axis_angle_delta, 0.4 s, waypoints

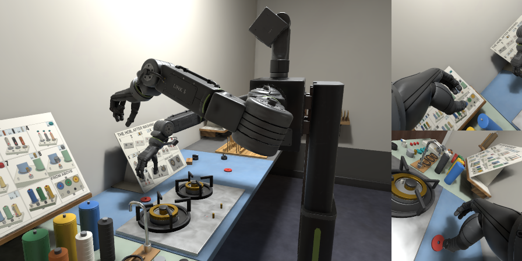R 539 87 126, 1 1 -100, 38 93 2, 55, tips 13 6 105, 20 73 105, 6 73 105, -8 34 56, -18 33 50. L 440 381 406, 34 -9 -94, -91 24 -35, 22, tips 13 -22 104, 20 -56 105, 5 -56 105, -8 -34 55, -18 -33 50. Base. Camera -47 1081 555, 35 -91 -21, -93 -36 0

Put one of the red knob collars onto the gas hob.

right position: 2.6 -1.1 -6.7; rotation: -0.40 0.13 0.91 2.7; thumb: 0.0 0.0 0.0; index: 0.0 0.0 0.0; middle: 0.0 0.0 0.0; ring: 0.0 0.0 0.0; little: 0.0 0.0 0.0
left position: 0.0 0.0 0.0; rotation: -0.35 0.74 -0.58 0.1; gripper: 2.1; thumb: 0.0 0.0 0.0; middle: 0.0 0.0 -0.1; ring: 0.0 0.0 0.0; little: 0.0 0.0 0.0
base: 0.0 0.0 0.0
